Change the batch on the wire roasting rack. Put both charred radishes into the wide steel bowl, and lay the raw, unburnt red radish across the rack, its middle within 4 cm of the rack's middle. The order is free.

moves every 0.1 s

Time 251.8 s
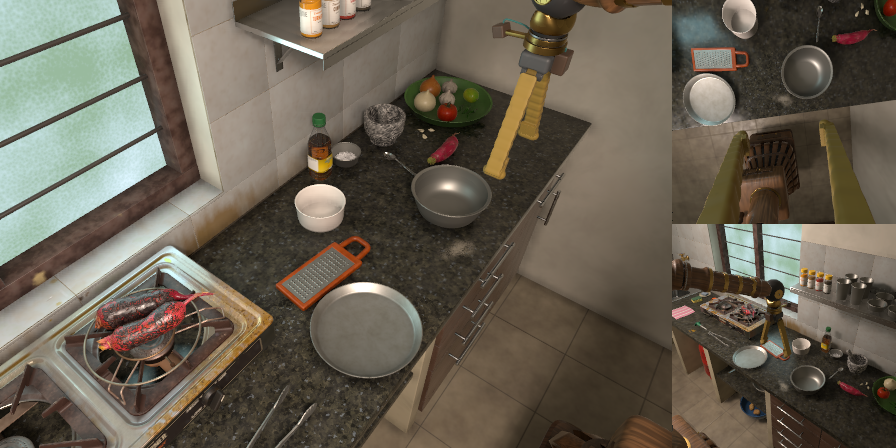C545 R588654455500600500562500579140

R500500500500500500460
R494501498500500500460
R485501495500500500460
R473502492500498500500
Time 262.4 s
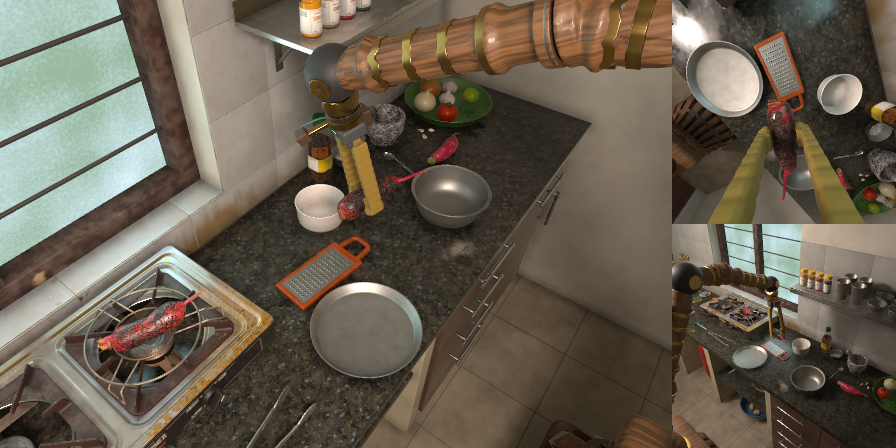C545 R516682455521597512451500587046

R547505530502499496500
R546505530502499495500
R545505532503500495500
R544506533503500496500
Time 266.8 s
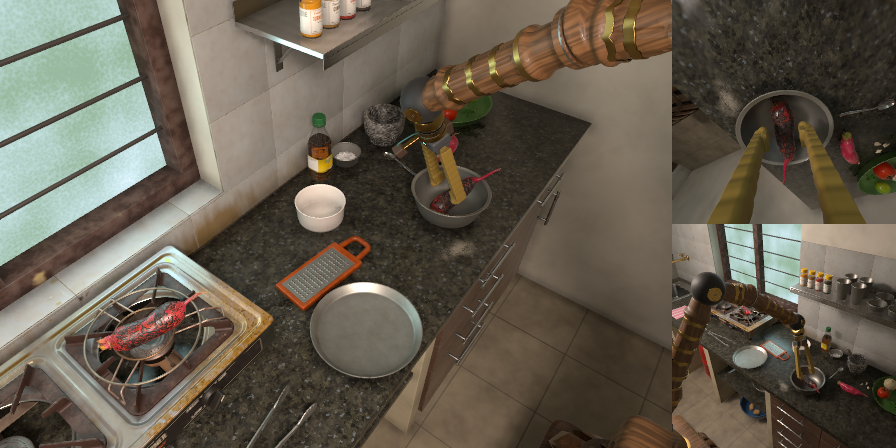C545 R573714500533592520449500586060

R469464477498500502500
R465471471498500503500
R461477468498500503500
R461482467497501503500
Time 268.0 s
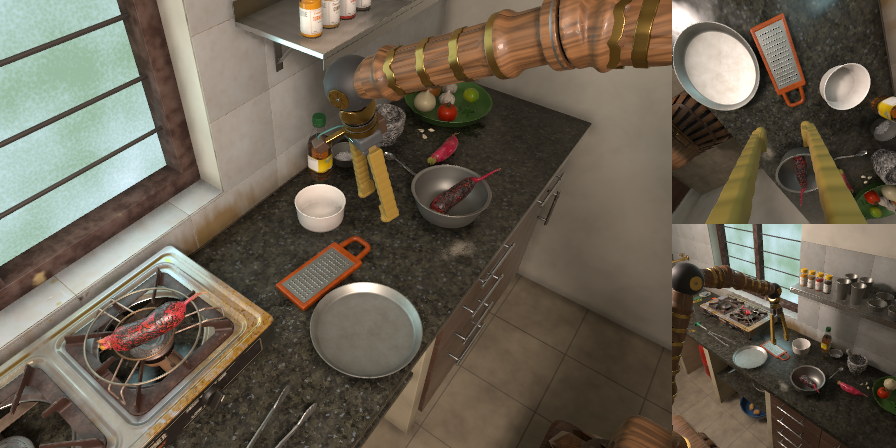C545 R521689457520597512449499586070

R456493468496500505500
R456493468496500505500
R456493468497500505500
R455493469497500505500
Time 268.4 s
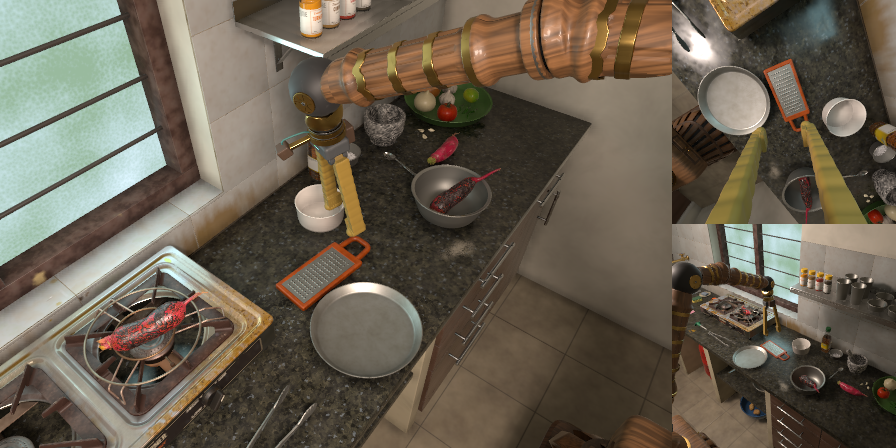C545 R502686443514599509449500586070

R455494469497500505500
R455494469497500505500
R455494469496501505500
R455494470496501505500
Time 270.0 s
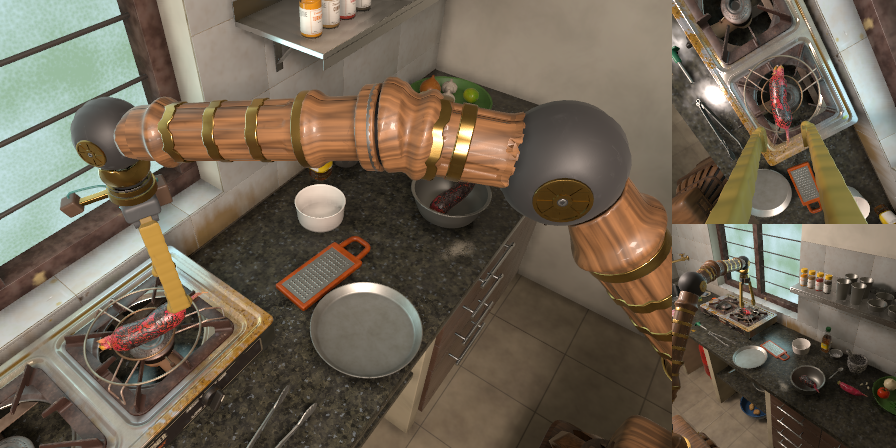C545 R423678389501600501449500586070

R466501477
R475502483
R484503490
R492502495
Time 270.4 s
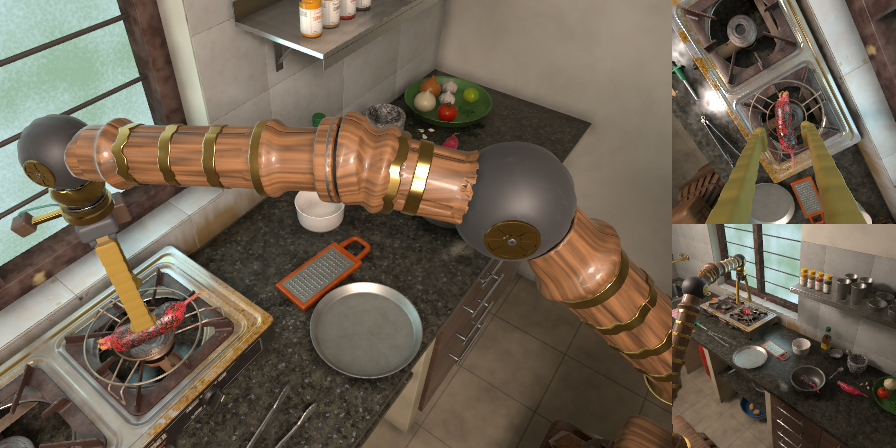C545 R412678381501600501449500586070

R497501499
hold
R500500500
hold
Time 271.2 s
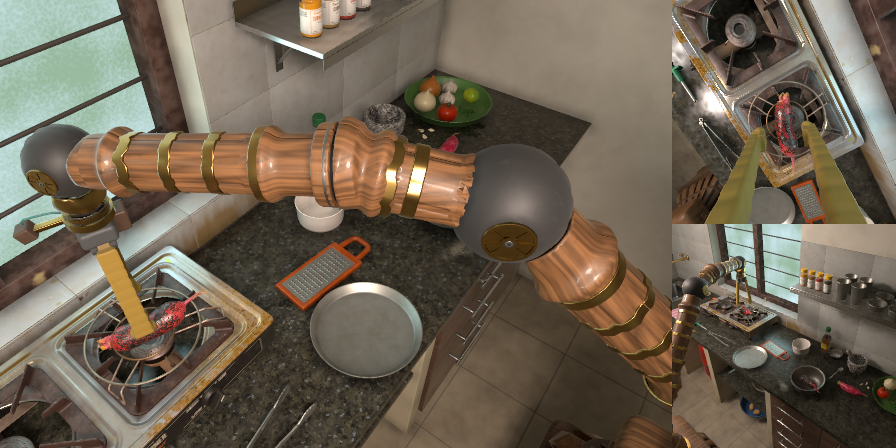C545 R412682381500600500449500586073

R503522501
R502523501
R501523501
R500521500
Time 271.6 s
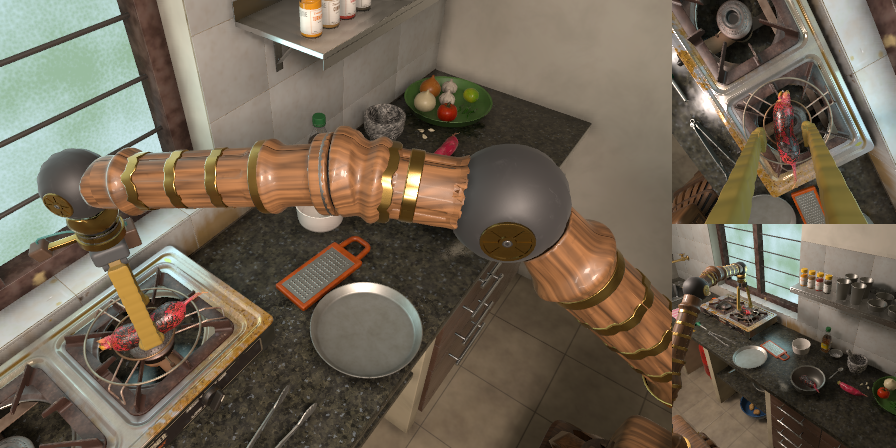C545 R412693381500600500449500586073

R500518499500500500460
R500513500500500500460
R500508500500500500460
R501504500
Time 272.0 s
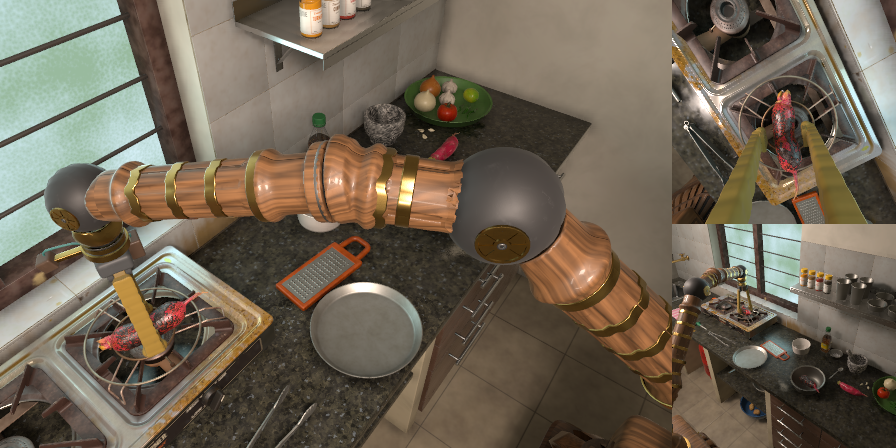C545 R412698381500600500449500586067

R501501500500500500460
R500499500500500501460
R500499500500500500460
R500499500500500500460
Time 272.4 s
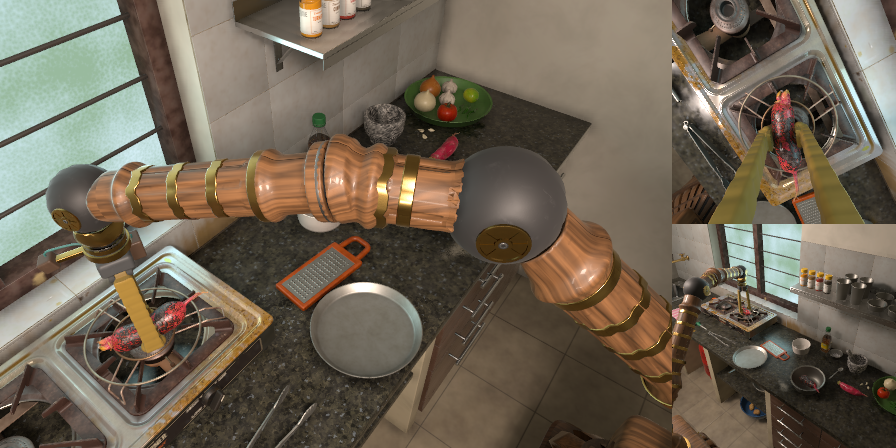C545 R412698381500600500449500586044

R500500500500500500490
R500498500500500500490
R500492500500500500490
R501483500
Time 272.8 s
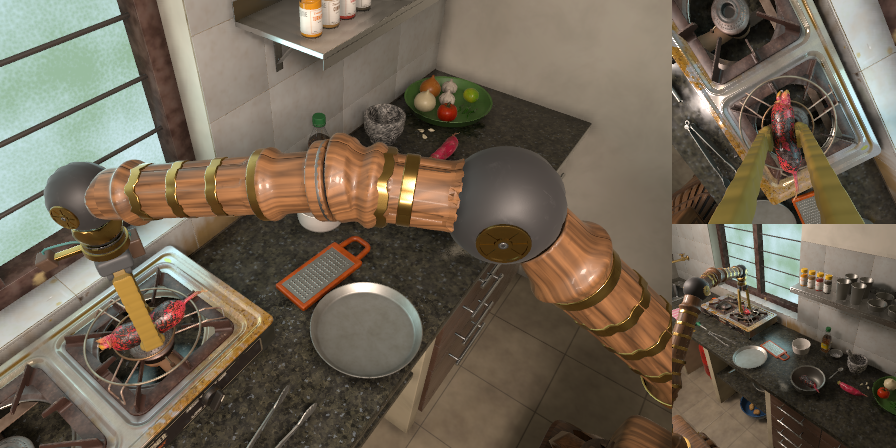C545 R412697381500600500449500586043

R503471502
R508464506
R522467514
R535475523
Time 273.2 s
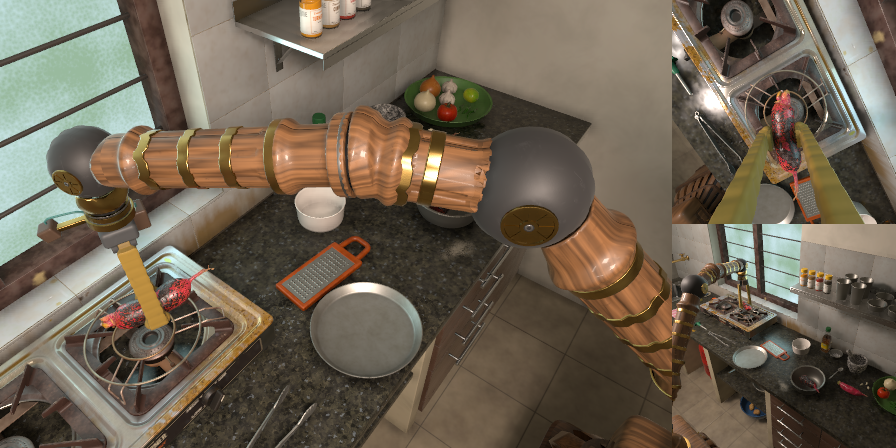C545 R419683385500600500449500586043

R543483528501499499500
R545490530503499498500
R546496530504500498500
R547498532505500498500
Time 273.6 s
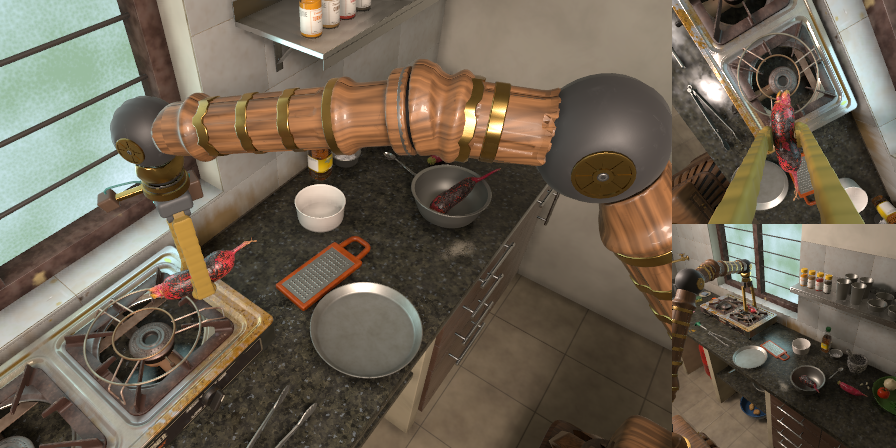C545 R439680399501600504449497586043

R547500531505499497500
R546501531505499497500
R546501530505499497500
R547501531506499497500
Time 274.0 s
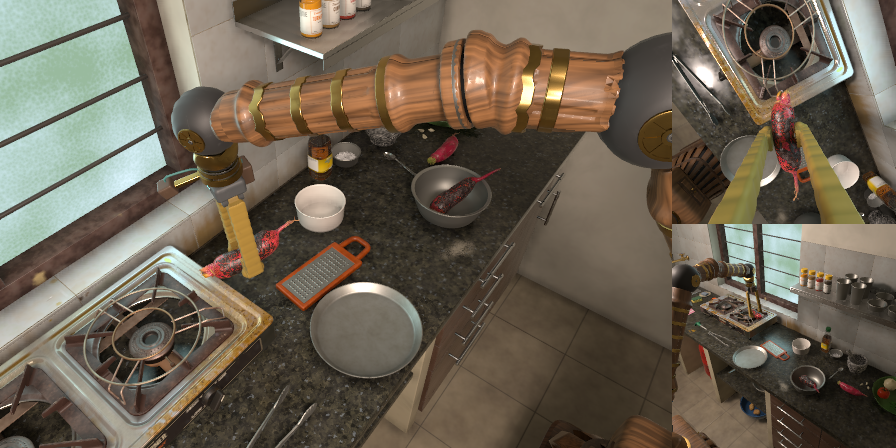C545 R456681410503600509447494585043

R546501531506499497500
R545501531506500497500
R546502531505500497500
R546501531505499498500
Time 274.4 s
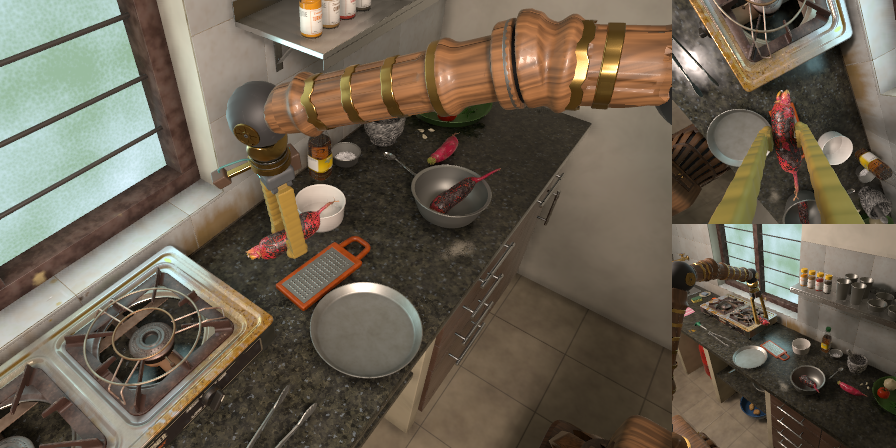C545 R479682426506598517446489584043

R546501531506499498500
R546501531506499497500
R546501531506500497500
R546501531506500497500
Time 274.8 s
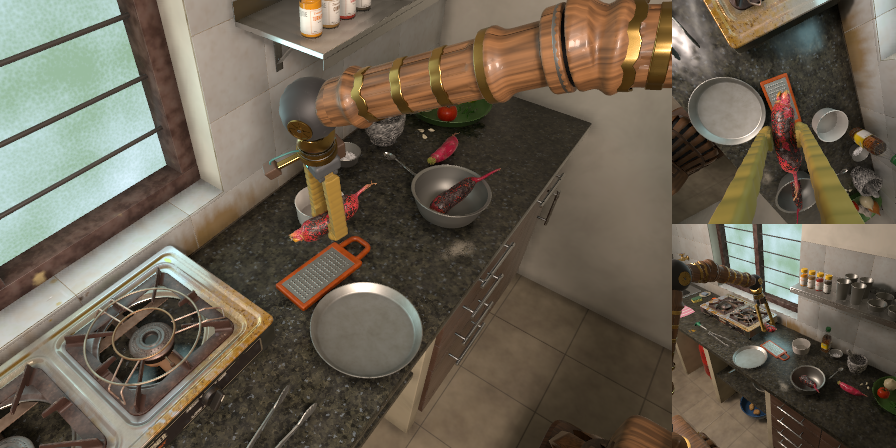C545 R498683439508597525445483582043

R546501531505499497500
R546502531505499497500
R546501531506500498500
R546501531506500498500
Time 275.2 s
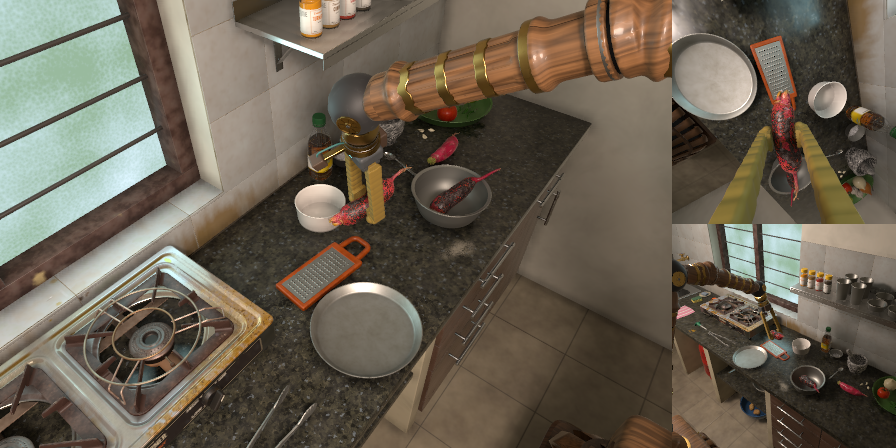C545 R518684453510594532444479580043

R546501531506499497500
R546501531506499497500
R546501531506500497500
R546501531506500497500
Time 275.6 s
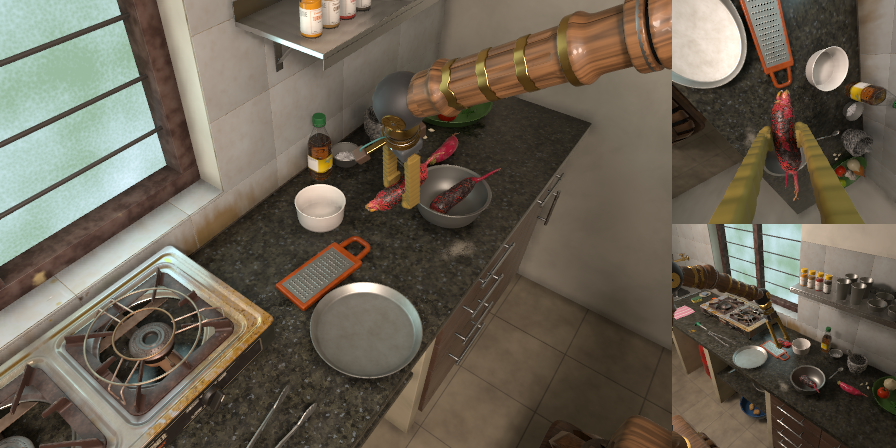C545 R536685465512592538442476578043

R545502531506499497500
R545504531505499498500
R546505531505500498500
R546506531506500498500
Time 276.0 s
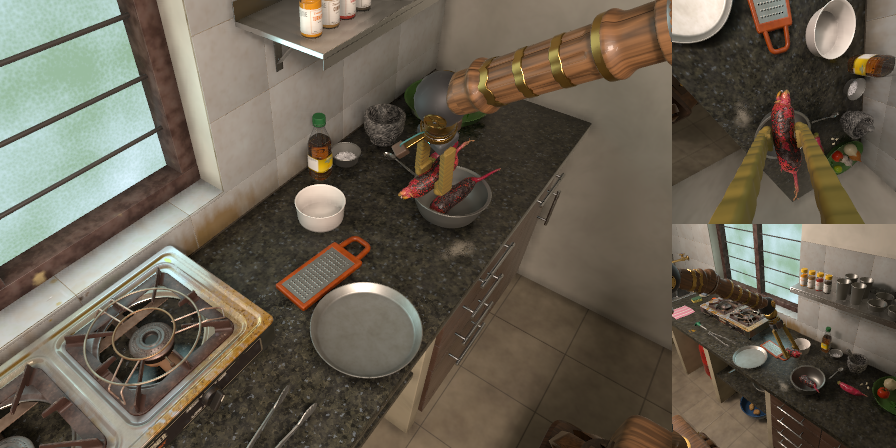C545 R556687478513589544441472576043

R545508531505500497500
R544512530504500498500
R541517528
R536521524502500499500
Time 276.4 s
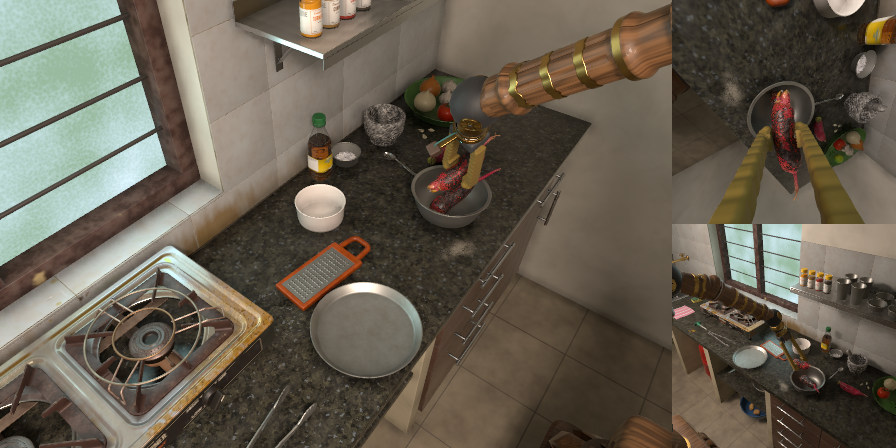C545 R577694492514587548440469574043

R524523517
R513522510
R505513504
hold
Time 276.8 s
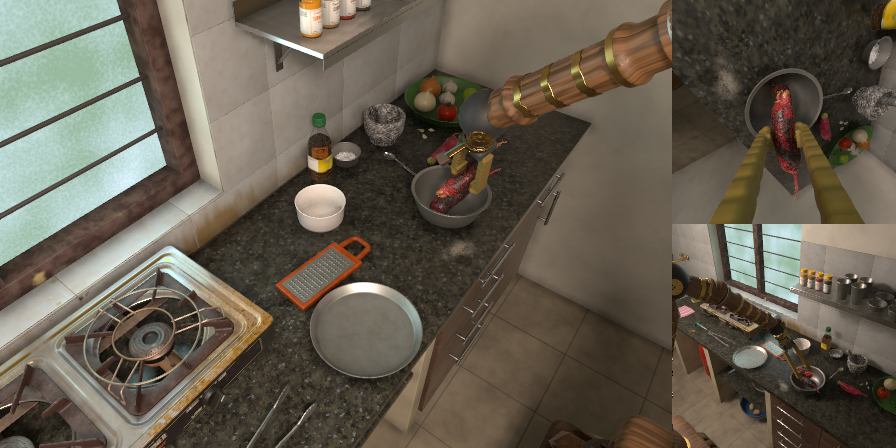C545 R582701496515586549440469574043

hold
hold
R500507501
R500516501
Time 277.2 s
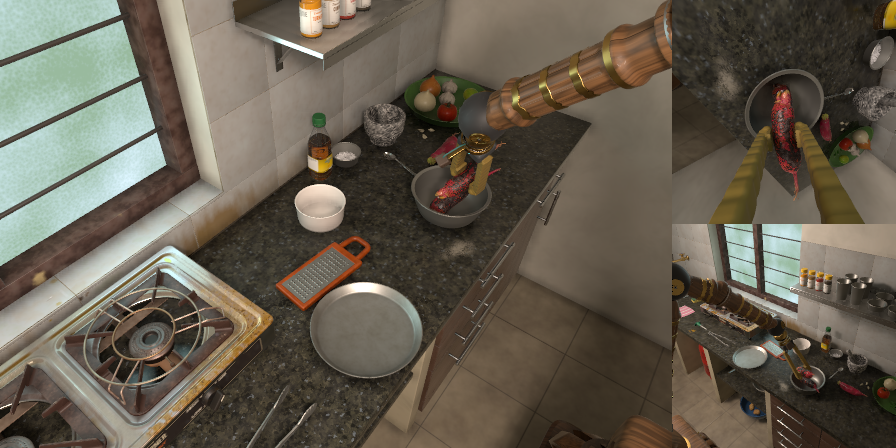C545 R582704496515586549440469574043

R500524501
R500527500
R500525500
R500520500500500500514
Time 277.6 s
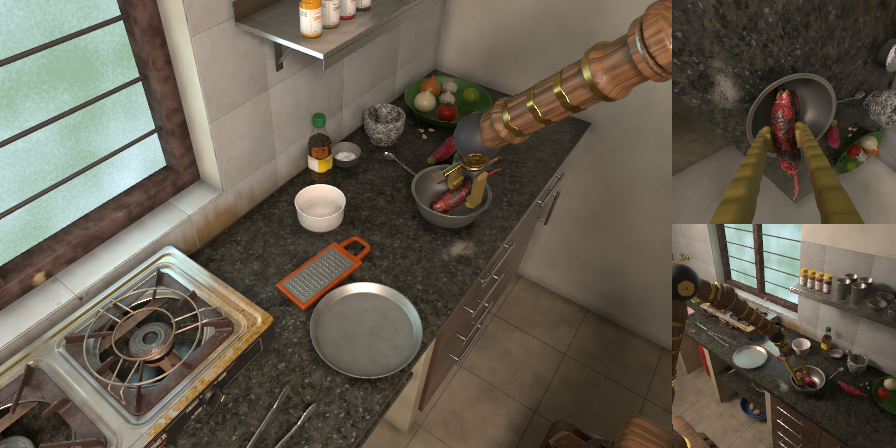C545 R582715496515586549440469574043

R500514500
R500511500
hold
R500501500
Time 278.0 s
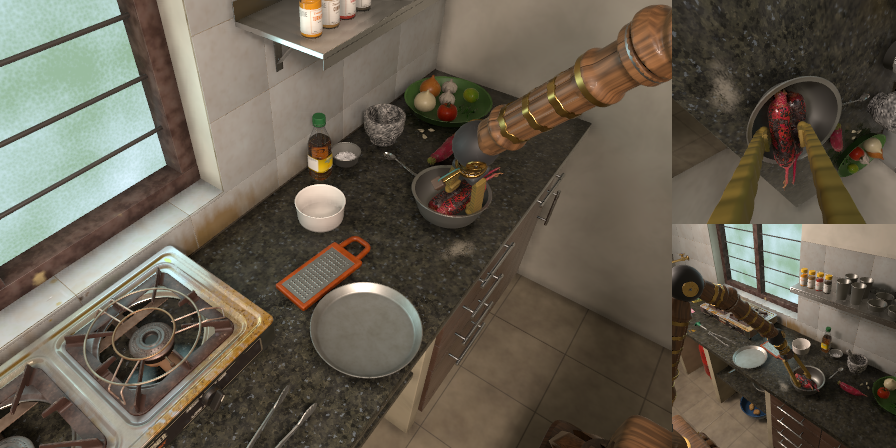C545 R582718496515586549440469574057

hold
hold
hold
hold
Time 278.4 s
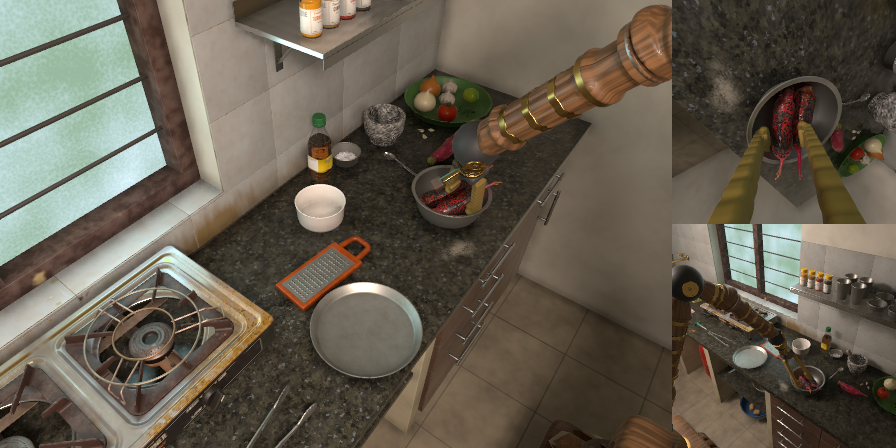C545 R582718496515586549440469574057

hold
R499493497
R498486493
R496478488
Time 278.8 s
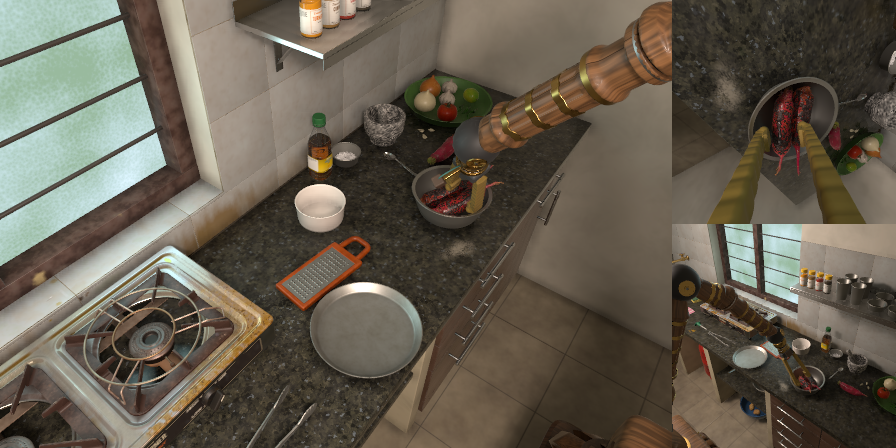C545 R582714494516586549440469574057

R495471485500499500513
R494462490498498501500
R494457501495497501500
R496461521493495502500
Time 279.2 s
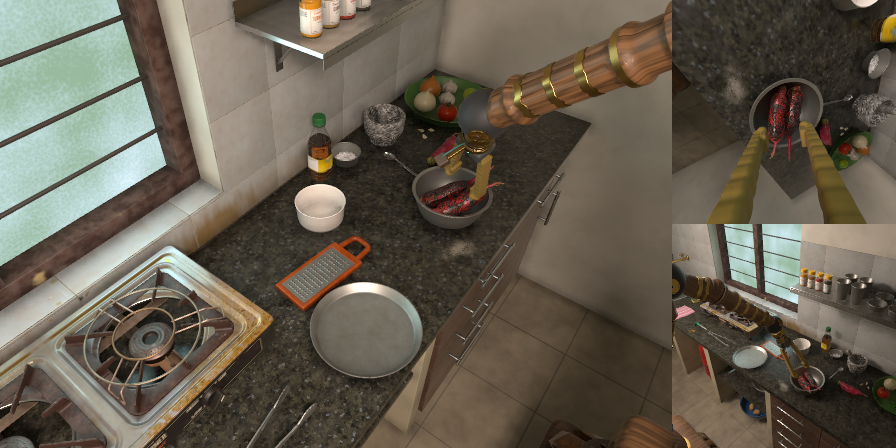C545 R579698492513588546437471572068

R498469537492494503500
R501477547491494503500
R502481550491493503500
R503488551491493503500
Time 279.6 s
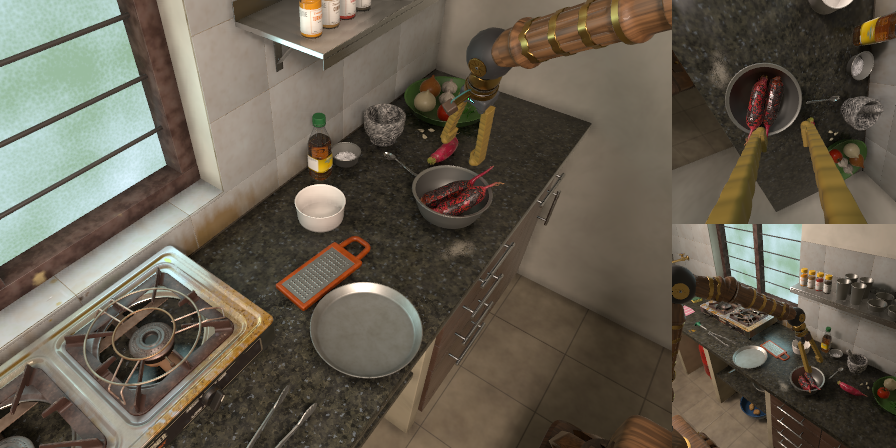C545 R579688513504594533432478570070

R503492552492493503500
R504498553492493502500
R505503553492493502500
R506510552493493503500
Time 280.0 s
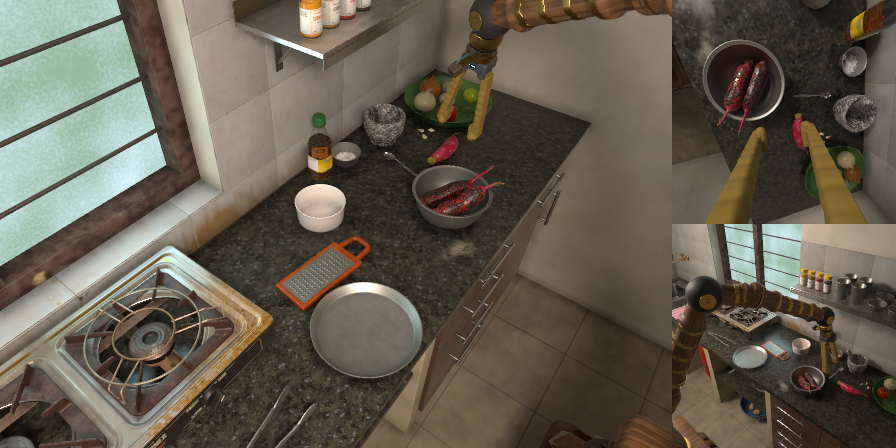C545 R581688535498598520425485565070

R506516551493493503500
R506521548493493503500
R506527545493494503500
R505533537495496502500
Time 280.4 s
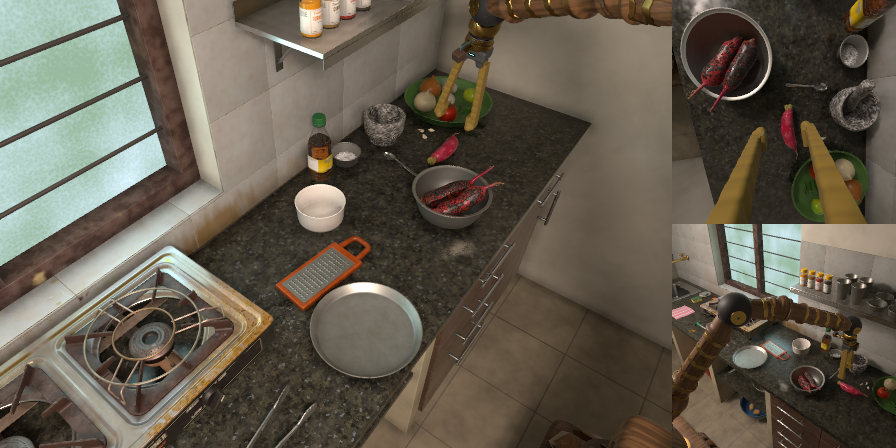C545 R583698556493599507420490559070

R503539528498497501500
R503534519
R502526513
R501516508
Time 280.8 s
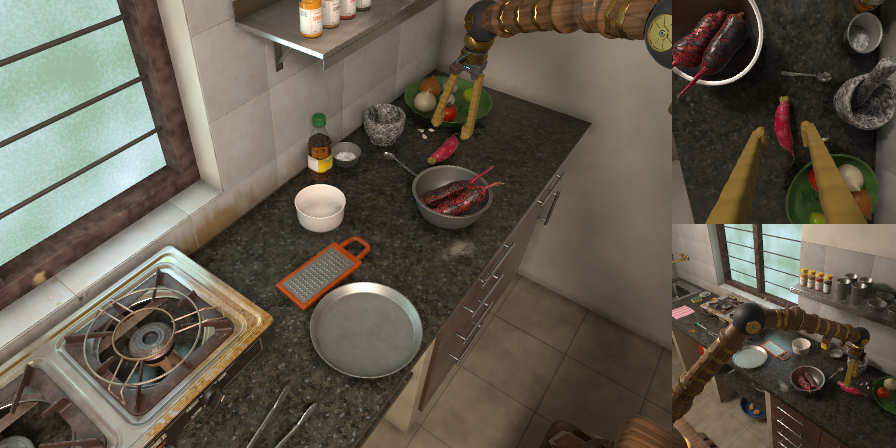C545 R584710563492600506419490557070

R500509504
R500503501
R500501500500500500500
hold
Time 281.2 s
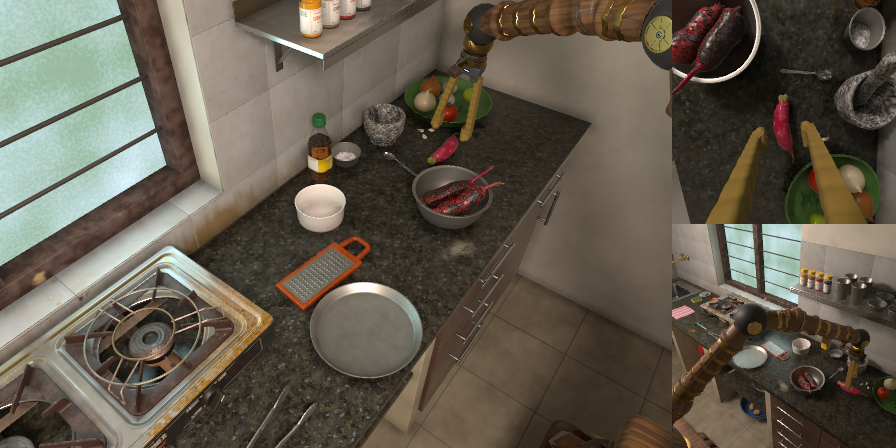C545 R584713564492599506419490557070

hold
R500506499499500498500
R500514500497500496500
R501520500496500495500
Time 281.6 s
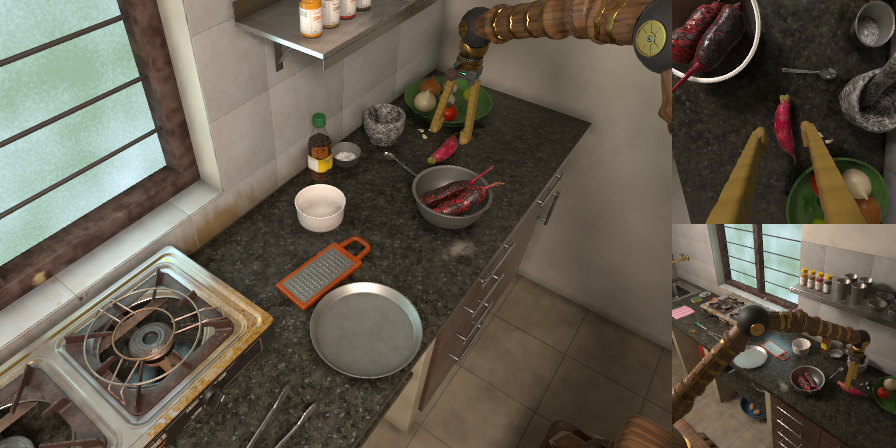C545 R584716564495600504418493557070

R501521500496500495500
R501523500497500496500
R501524500
R500521500
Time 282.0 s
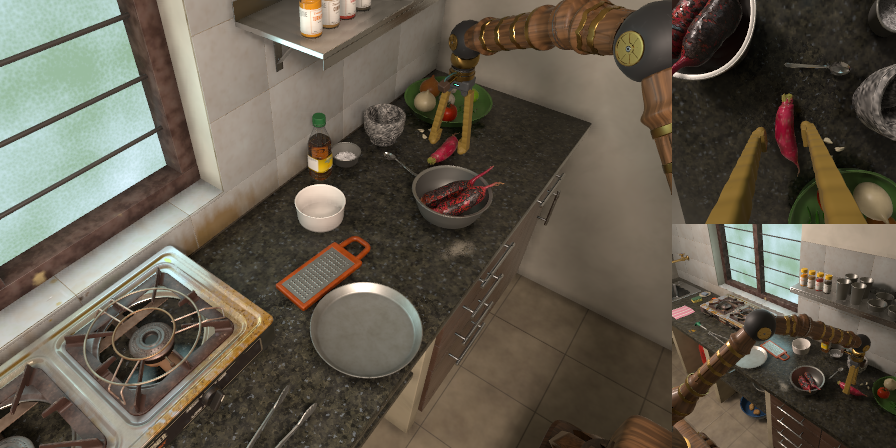C545 R585726564500600500418500558070

R500518500500500500460
R500513500500500500460
R500508500500500500460
R500504500
